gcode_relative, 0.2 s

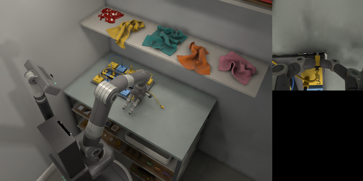R 548 109 28, -2 12 -99, -99 -13 0, 6, tips 0 -16 157, 30 125 157, 0 13 159, -30 122 159. Base. Camera -233 -691 1381, 46 48 -74, 73 -69 0

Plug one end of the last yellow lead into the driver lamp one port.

G91 G1 X0.0 Y0.0 Z0.0 A0.0 B0.0 C0.0 S0.0
